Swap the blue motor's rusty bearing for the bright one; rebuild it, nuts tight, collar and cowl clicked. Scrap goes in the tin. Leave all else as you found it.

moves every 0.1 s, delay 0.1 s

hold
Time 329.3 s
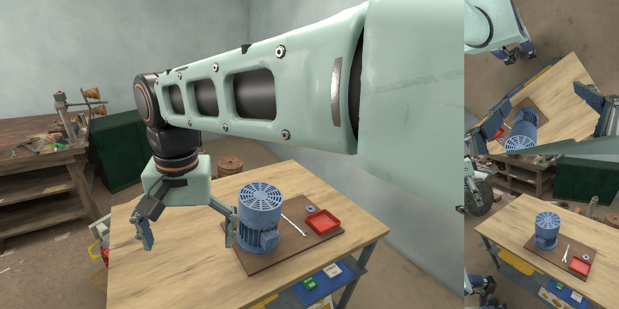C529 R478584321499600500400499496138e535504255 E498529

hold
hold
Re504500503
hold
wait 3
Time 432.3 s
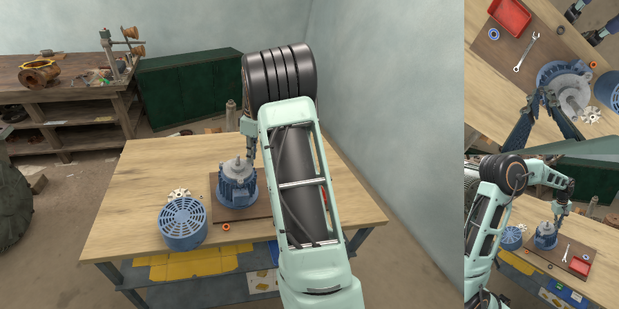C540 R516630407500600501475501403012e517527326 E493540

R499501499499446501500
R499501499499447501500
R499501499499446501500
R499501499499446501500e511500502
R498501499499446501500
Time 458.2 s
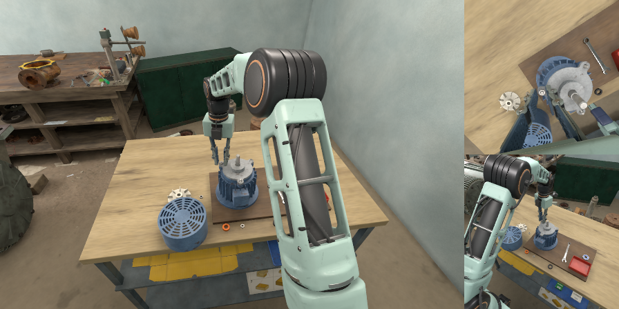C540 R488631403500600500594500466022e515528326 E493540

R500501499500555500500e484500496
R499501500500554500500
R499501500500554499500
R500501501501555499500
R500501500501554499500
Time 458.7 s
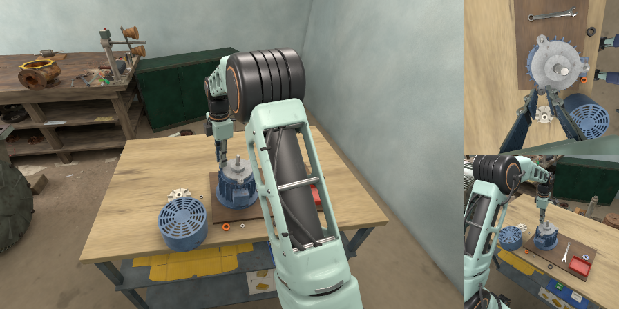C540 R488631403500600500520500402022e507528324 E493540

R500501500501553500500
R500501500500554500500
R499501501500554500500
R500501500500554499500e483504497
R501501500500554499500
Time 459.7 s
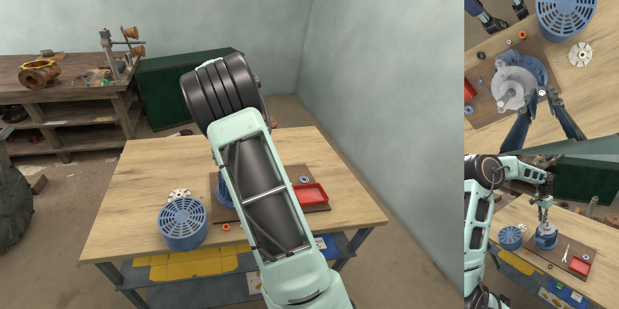C540 R488631403500600500403500524022e494532321 E493540

R500501500500554500500e485507497
R500500500501553500500
R500500500501554500500
R500500500501554499500
R500500501501553499500
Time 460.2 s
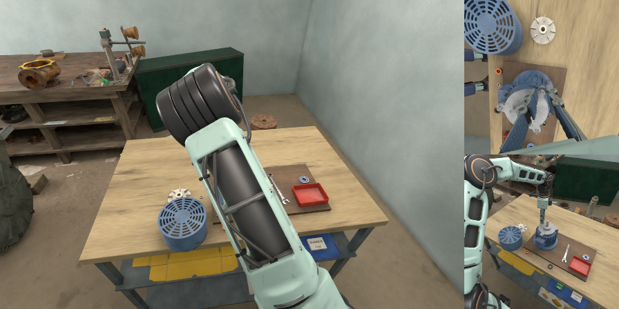C540 R488631403500600500469500595022e486535319 E493540

R499500501501553500500
R500500500500550500500e487510499
R500500500500532500500
hold
hold
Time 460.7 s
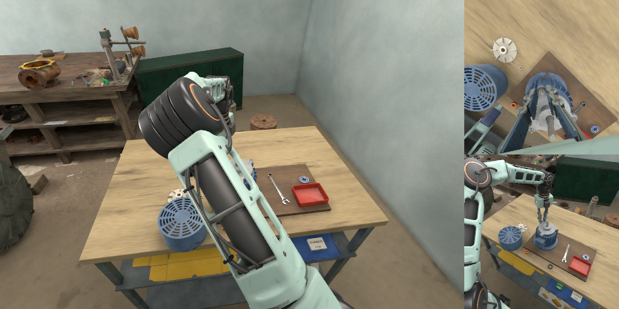C540 R488631403500600500543500590022e482539319 E493540

R501500500500500500478
hold
R500500500
hold
hold
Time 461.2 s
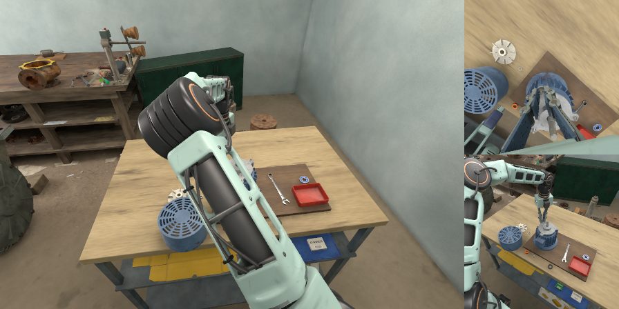C540 R488631403500600500545500589013e482539319 E493540

hold
hold
hold
R500500500500477500500
R500500500500455500500
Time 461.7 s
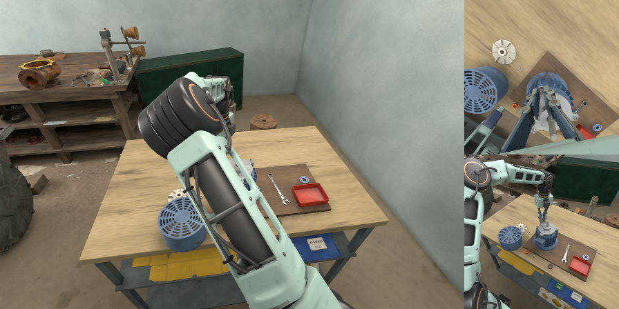C540 R488631403500600500541500591012e482539319 E493540

R500501500499447500500
R500501500499447501500
R500501500499447501500e512494503
R500501500499446501500
R500501499499446500500
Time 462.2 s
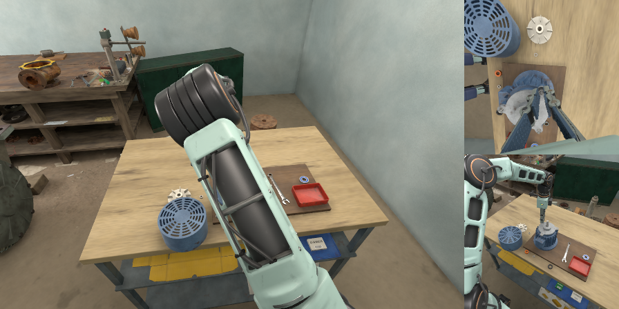C540 R488631403500600501437500578012e489533320 E493540

R500501499499447500500
R500501499499447500500
R500501499498447501500
R500501499498447500500
R500501499499447500500e511498504
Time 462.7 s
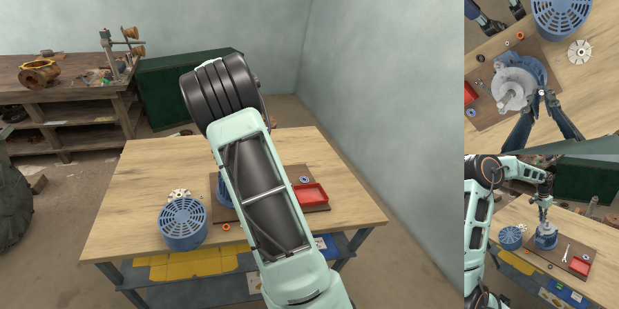C540 R487631403500600501401500489012e497530321 E493540

R500501499499446501500
R500501499498447500500
R500501499498447500500
R500501499499447501500
R500501499499446501500e512498503
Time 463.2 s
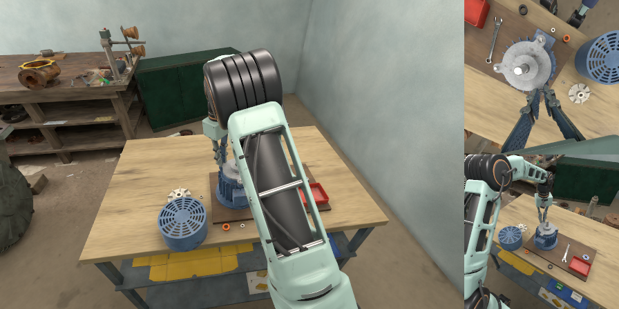C540 R488631403500600501456501410012e504529323 E493540

R500501499499446501500
R500501499499446500500
R500501499499446500500
R500501500499446501500
R500502500498447501500
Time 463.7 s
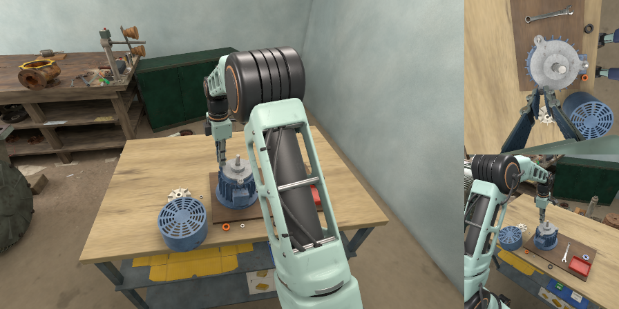C540 R488630403500600501553500415012e511528325 E493540

R500502500499447501500e510501505
R500502500499446501500
R500502500499446500500
R499502500499450500514
R499502500500469501510
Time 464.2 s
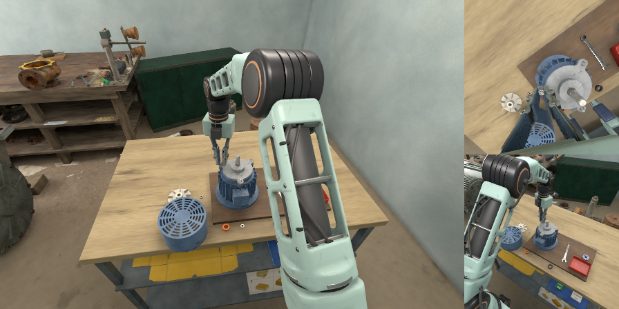C540 R488631403501600500600499497014e517529327 E493540

R499501500500489501500
hold
R501500501500504500500
R501500501500523500500
R500500500500543500500
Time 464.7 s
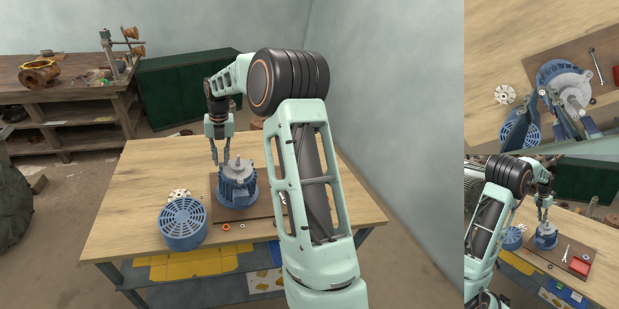C540 R488631403500600500600500493022e517529327 E493540

R500500500500552500500
R500500500500554499500
R500500500500554499500
R500500500501554499500e484500495
R500500500501554499500
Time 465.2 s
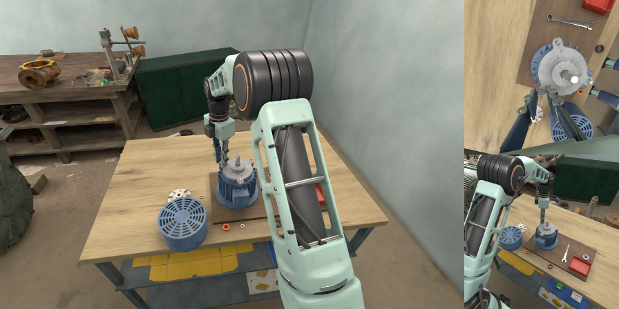C540 R488631403500600500548500412022e510528325 E493540

R499500500501553500500
R500500500500553500500
R501500500500554500500
R500500500500554499500
R500500500500554499500
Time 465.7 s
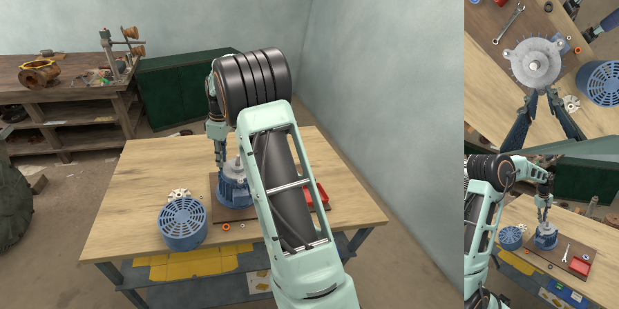C540 R488631403500600500452500412022e504529323 E493540

R500500500501554499500e484503496
R500500501501554500500
R500500500501553500500
R501500500500554499500
R500500500500554499500
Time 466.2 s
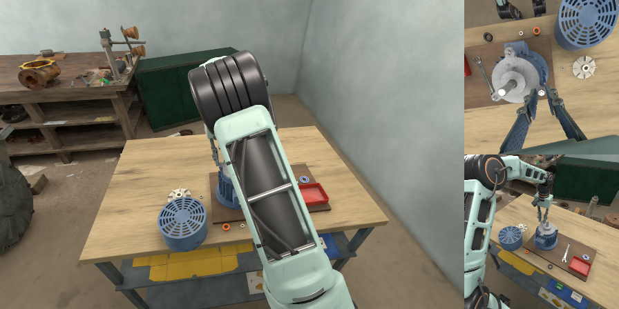C540 R488631403500600500400500494022e497530321 E493540

R500500500501553500500e484506497
R500500500501554500500
R500500500500553500500
R500500500500553500500
R501500500500554499500
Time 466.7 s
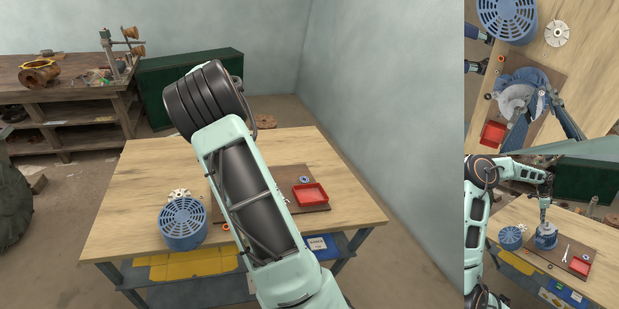C540 R488631403500600500441500581022e489533320 E493540

R500500500501554499500
R499500501501554499500
R500500500501553500500
R500500500501550500500e486509498
R501500500500531500500
